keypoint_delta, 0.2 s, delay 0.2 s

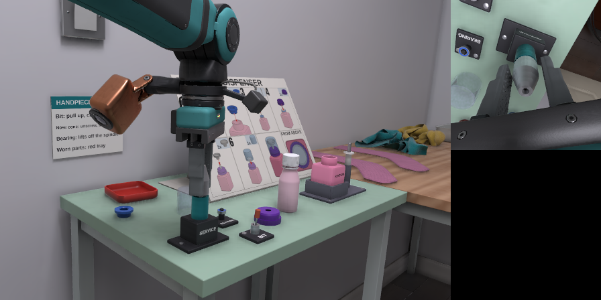R -31 172 603, 0 100 -1, -20 0 -98, 35. Camera 267, 1 19 98, 100 -5 0

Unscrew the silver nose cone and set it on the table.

R501500500539501463457501538
